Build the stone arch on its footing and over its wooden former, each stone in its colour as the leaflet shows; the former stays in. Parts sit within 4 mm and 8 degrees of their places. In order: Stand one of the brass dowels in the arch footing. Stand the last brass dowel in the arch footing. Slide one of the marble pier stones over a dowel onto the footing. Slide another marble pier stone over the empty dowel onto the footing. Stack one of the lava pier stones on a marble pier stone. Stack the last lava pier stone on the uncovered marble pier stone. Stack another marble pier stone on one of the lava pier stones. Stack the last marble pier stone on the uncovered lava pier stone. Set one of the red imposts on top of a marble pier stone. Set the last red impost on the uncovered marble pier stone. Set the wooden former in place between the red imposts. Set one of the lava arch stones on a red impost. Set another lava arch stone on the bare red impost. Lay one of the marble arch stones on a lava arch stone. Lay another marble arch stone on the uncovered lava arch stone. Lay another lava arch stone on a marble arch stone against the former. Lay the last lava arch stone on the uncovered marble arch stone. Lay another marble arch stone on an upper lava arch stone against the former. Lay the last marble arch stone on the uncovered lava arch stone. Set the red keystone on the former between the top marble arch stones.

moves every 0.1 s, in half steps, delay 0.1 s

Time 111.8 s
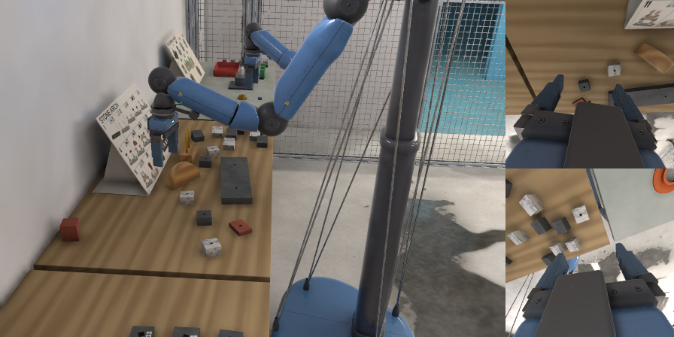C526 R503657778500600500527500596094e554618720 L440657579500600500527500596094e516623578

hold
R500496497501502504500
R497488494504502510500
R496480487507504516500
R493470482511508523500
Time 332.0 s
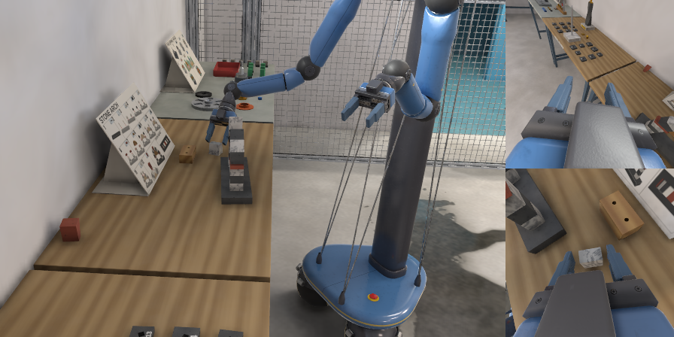C526 R468694700474570433407500536062e558626741 L569614555440538429424500564062e648634649

R500516500
hold
hold
R501500501500500500468
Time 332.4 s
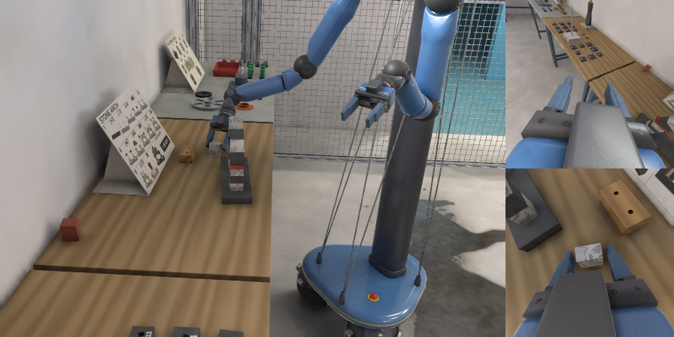C526 R468699700474570433407500536062e556625741 L569614555440538429424500564062e648634649

hold
R500500500
hold
hold
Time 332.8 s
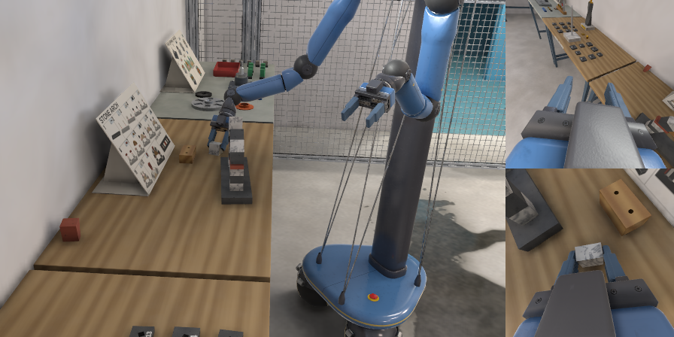C526 R468699700474570433407500536044e556625741 L569614555440538429424500564062e648634649

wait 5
R500500497
hold
hold
hold
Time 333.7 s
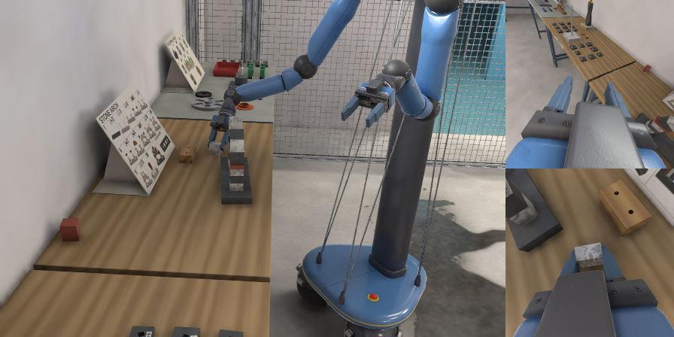C526 R468699700474570433407500536043e556625741 L569614555440538429424500564062e648634649

R500482500
R501466501500502497500
R510464507496512484500
R520470511489526469500
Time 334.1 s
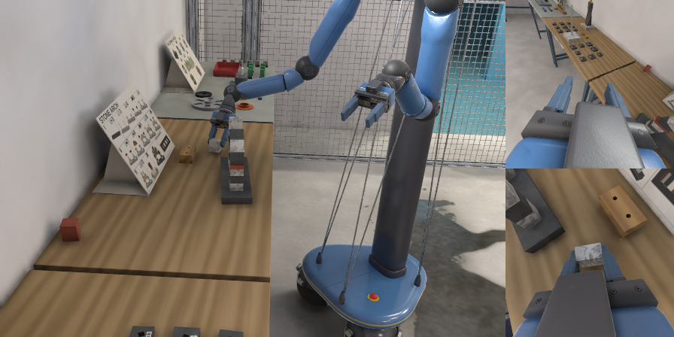C526 R468694700475571434408503538043e558626741 L569614555440538429423500564062e648634649

R524478515484536456500
R526486517484540451500
R527490518483542449500
R528492517484544448500
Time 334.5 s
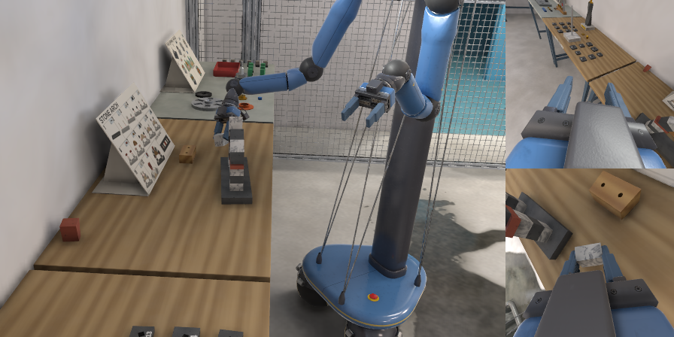C526 R474690703480571433428536559043e562627742 L569614555440538429424500564062e648634649

R528492517484542448500
R528494517484542448500
R528496517486542446500
R528498517487542448500
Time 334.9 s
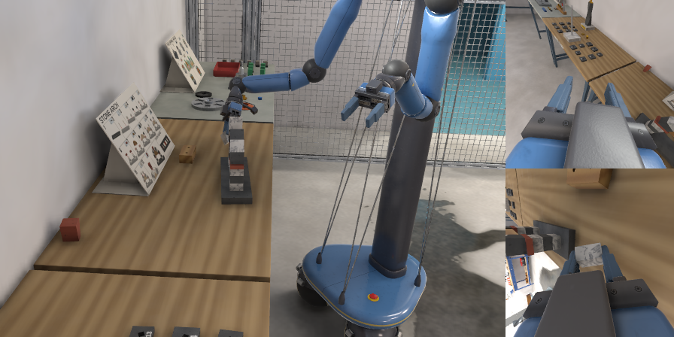C526 R480689707486570430472565570043e565629743 L569614555440538429424500564062e648634649

R527500518487542448500
R528500517487542448500
R528502517488542446500
R527504518488540446500
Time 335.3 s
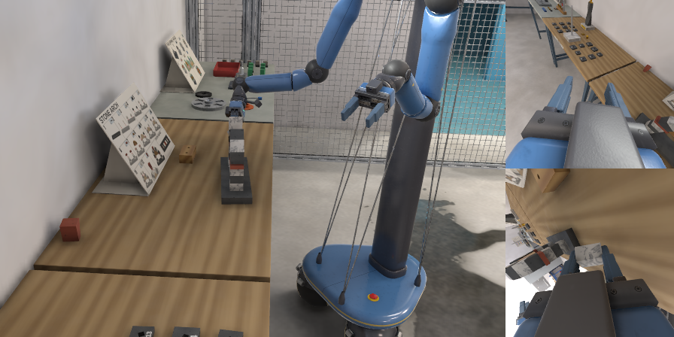C526 R486689711491568427523573565043e568629745 L569614555440538429424500564062e648634649

R526504517488540446500
R528504517488542446500
R528506517488540446500
R527510518490540445500
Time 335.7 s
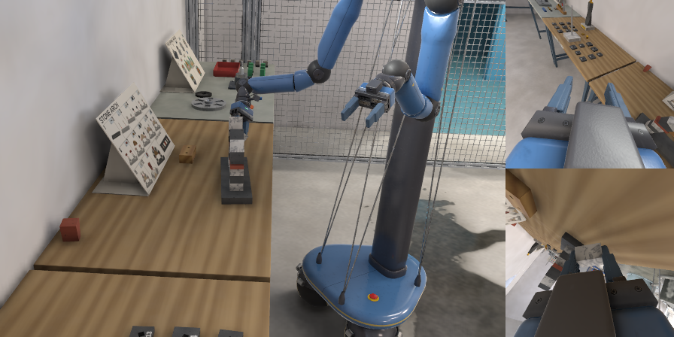C526 R492691715495564424568558544043e570630746 L569614555440538429424500564062e648634649

R526512517490540445500
R527512515490538445500
R524510515490536448500
R521510515491534452500
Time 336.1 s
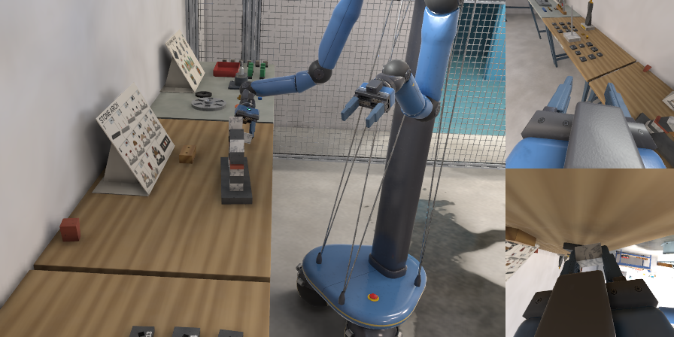C526 R498693719498560420596525516043e572630747 L569614555440538429424500564062e648634649

R517510511494526463500
R513506507496516476500
R507502504499508487500
hold
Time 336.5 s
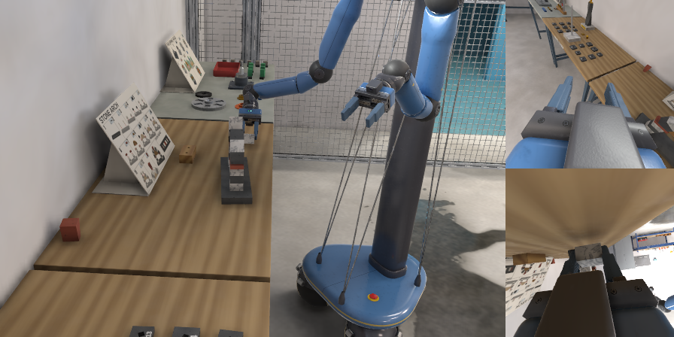C526 R501695721498557418600501498043e573631748 L569614555440538429424500564062e648634649

hold
R503508497
R504518496
R503520497
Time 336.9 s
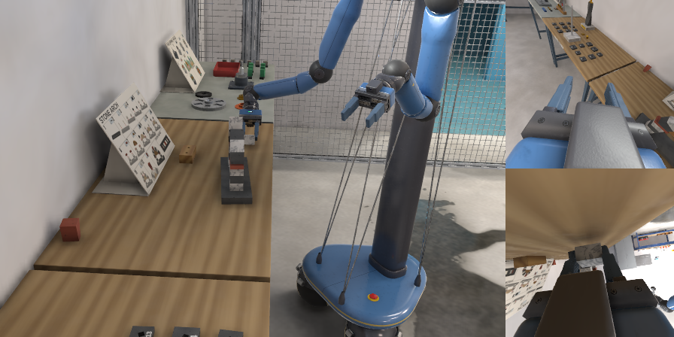C526 R501697721498557418600500498043e573631748 L569614555440538429424500564062e648634649

R500516500500500500519
R500508500
hold
hold
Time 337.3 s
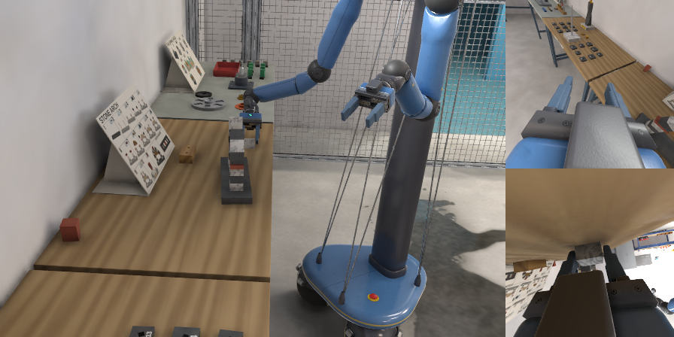C526 R501700720498557418600500498057e571630749 L569614555440538429424500564062e648634649

hold
R500500500
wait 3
R500484500501500501500
R500468500506500500500
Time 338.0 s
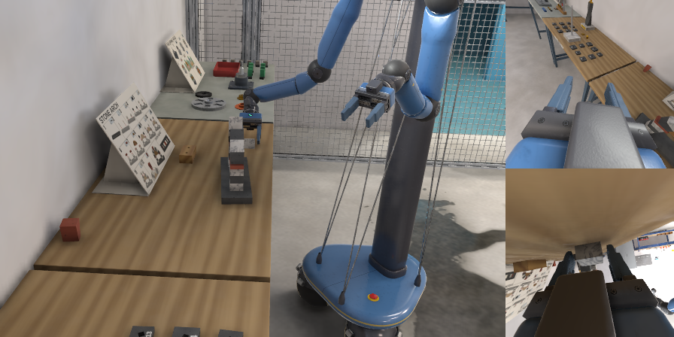C526 R501700720498557418600500498062e571630749 L569614555440538429424500564062e648634649

R501468499516500499500
R501476496525500500500
R500484497531500500500
R501490499534500500500
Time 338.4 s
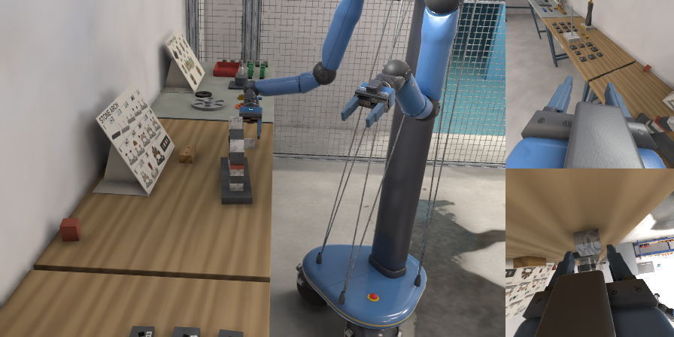C526 R501694720498566425600500498062e577632746 L569614555440538429423500564062e648634649

R500494497535500498500
R499498499535500498500
R500498500535500498500
R500498500535500498500
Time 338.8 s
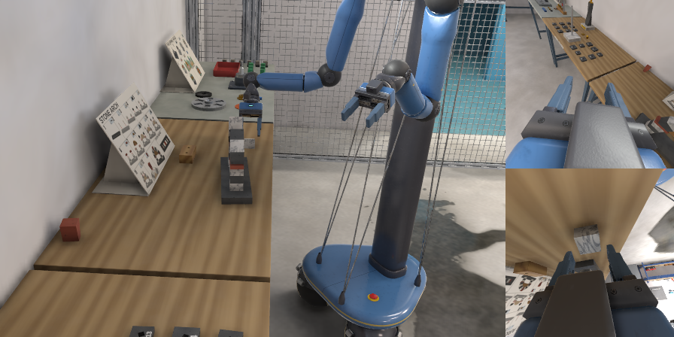C526 R501692720499584446600500498062e581633743 L569614555440538429423500564062e648634649

R500496500534500500500
R500496500534500500500
R501496501535500498500
R500494500537500500500
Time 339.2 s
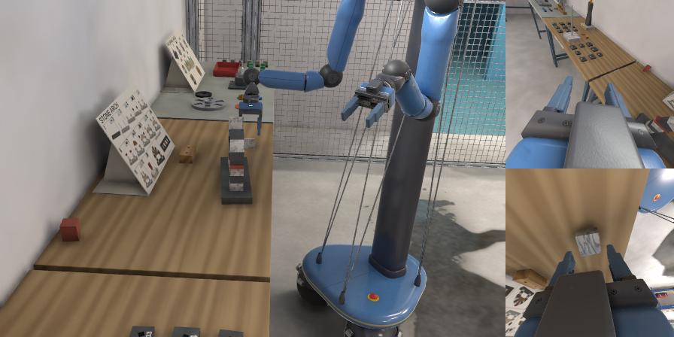C526 R502692720499595470600500498062e582633741 L569614555440538429423500564062e648634649

R500494500537500500500
R501494501535500498500
R500494500535500498500
R500492500535500498500
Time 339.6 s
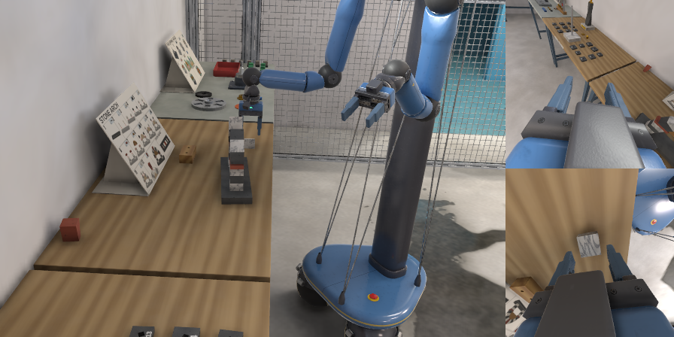C526 R502690720500600498600500497062e580632738 L569614555440538429423500564062e648634649

R499490501535500498500
R500490500535500498500
R500490500534500500500
R500492500528500500500
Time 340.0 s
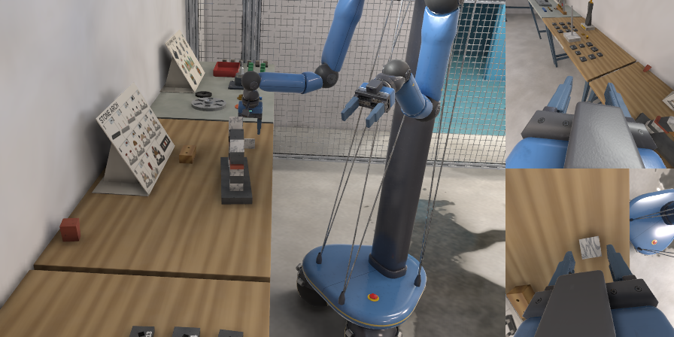C526 R501689720501597525600500497062e576631734 L569614555440538429423500564062e648634649

R500492500523500500500
R501494501516500499500
R500498500507500499500
R500500500
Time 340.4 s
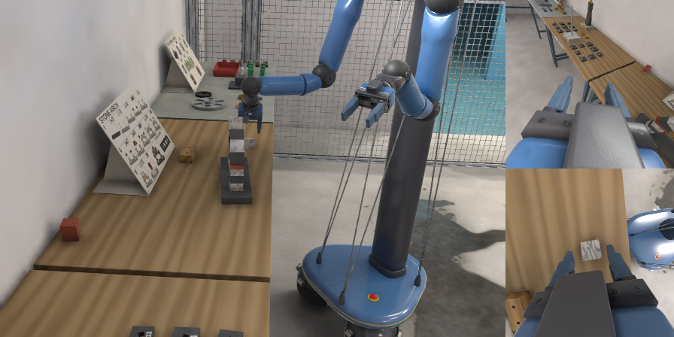C526 R501687720501591542600500497062e573630731 L569614555440538429423500564062e648634649

hold
hold
hold
R500514500
R500528500
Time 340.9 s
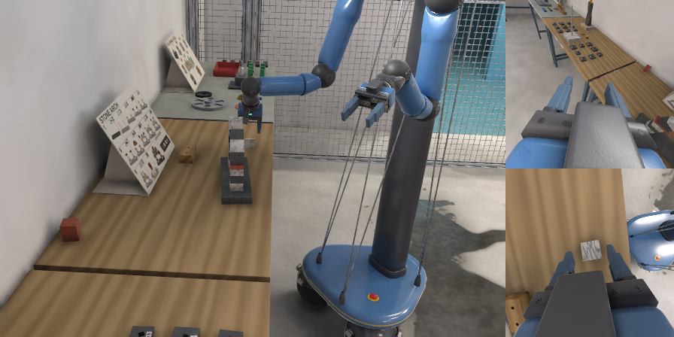C526 R501687720501591542600500497062e573630730 L569614555440538429424500564062e648634649

R500542500
R501550499500498500500
R503544500
R500532500
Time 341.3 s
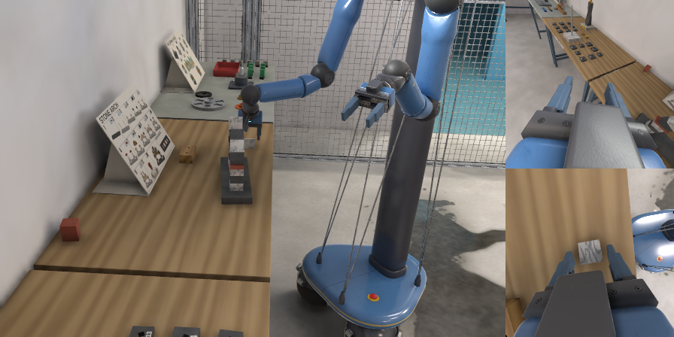C526 R502696720501590543600500498062e572630730 L569614555440538429424500564062e648634649

R500516500
R500504500
hold
R500500500500500500468
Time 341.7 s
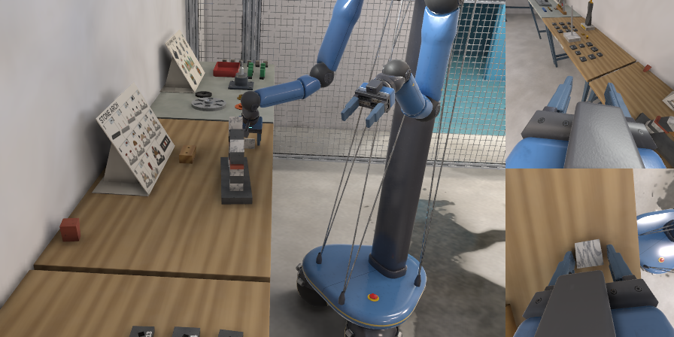C526 R502700720501591542600500498062e571630729 L569614555440538429424500564062e648634649

hold
hold
hold
hold
hold
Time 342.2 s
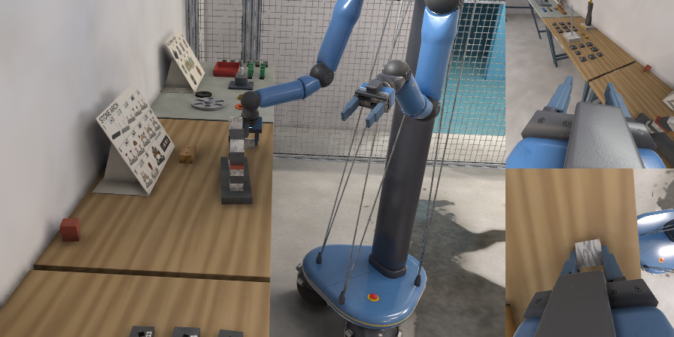C526 R502700720501590543600500498044e571630729 L569614555440538429424500564062e648634649

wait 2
R500482500
R500462500499500501500
R500436492497500500500
R499418479493500499500
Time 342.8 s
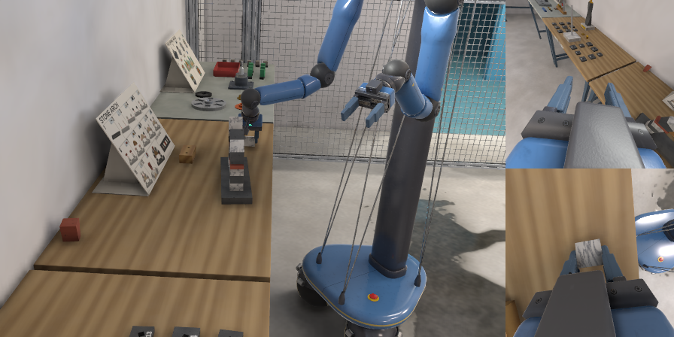C526 R501697720500591542600500498044e572630730 L569614555440538429424500564062e648634649

R497408460487500499500
R494410446483498500500
R490416436477496503500
R488424429473496507500
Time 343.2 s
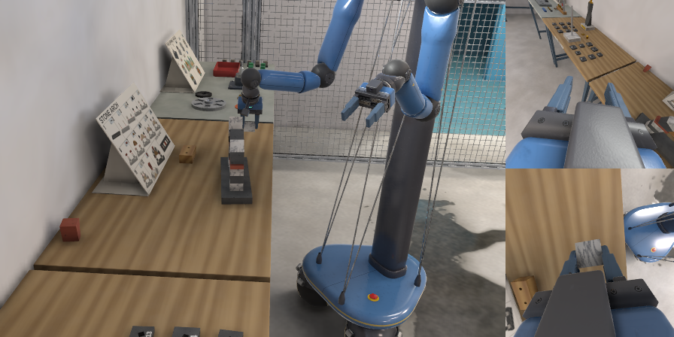C526 R501678712500594533600500499044e571630729 L569614555440538429423500564062e648634649

R487428425470496513500
R487428422468496513500
R487428417466496511500
R488430412463496509500
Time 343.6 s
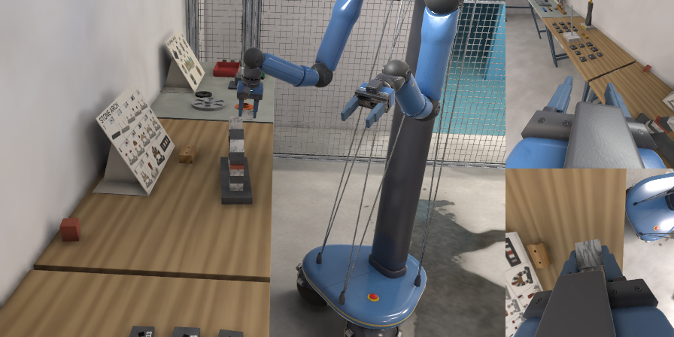C526 R498661696492599511600508502044e569628726 L569614555440538429423500564062e648634649

R488432410465498502500
R487434405466498497500
R488440401469496492500
R491446398472496486500
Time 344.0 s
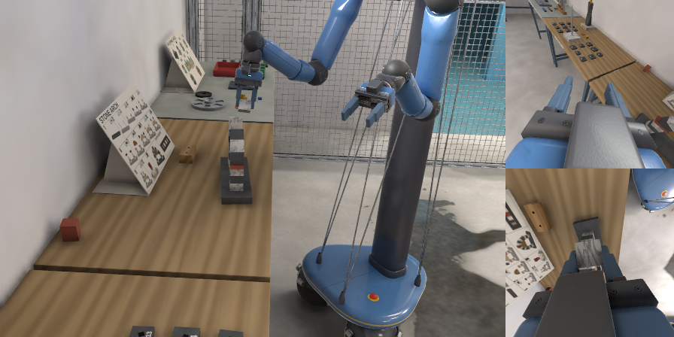C526 R495646676489598485599511501044e563625721 L569614555440538429423500564062e648634649

R491454395474494483500
R490464394476492485500
R490476391472494489500
R488488393466498497500
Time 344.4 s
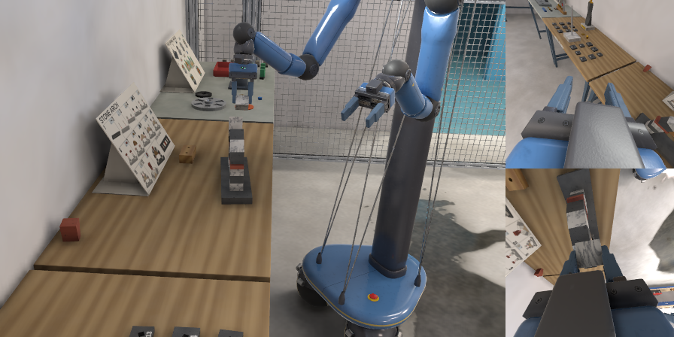C526 R493637653501594466600500505044e552617712 L569614555440538429423500564062e648634649

R488512404466498500500
R491534421472498500500
R496544453483500500500
R497540483492500500500
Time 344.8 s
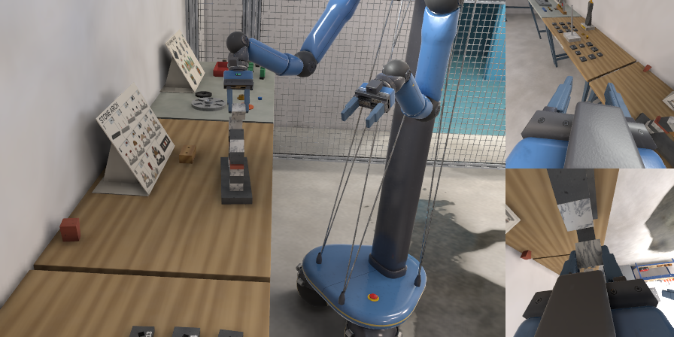C526 R491639631504584446600499507044e550614708 L569614555440538429423500564062e648634649

R499524496
hold
R501500501
hold
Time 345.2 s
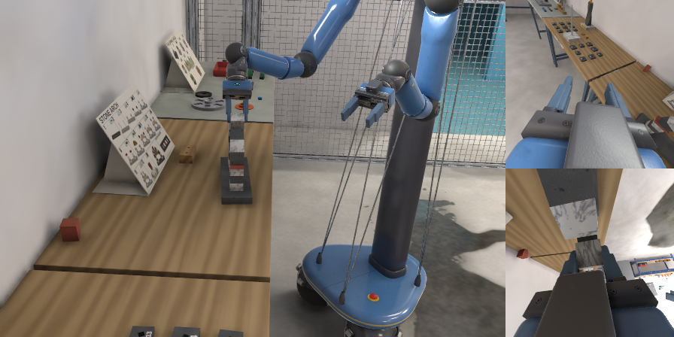C526 R491644629505582443600500507044e551615709 L569614555440538429424500564062e648634649

hold
hold
R499508504499502501500
R497518506
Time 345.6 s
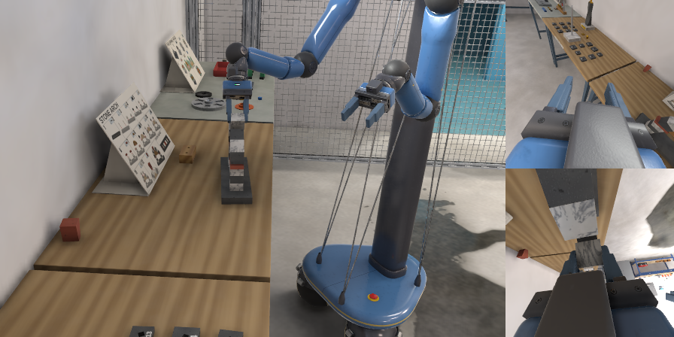C526 R491645629504582443600500507044e551615709 L569614555440538429423500564062e648634649

R497522506
R497522503
R500518503
R500512503500500500518
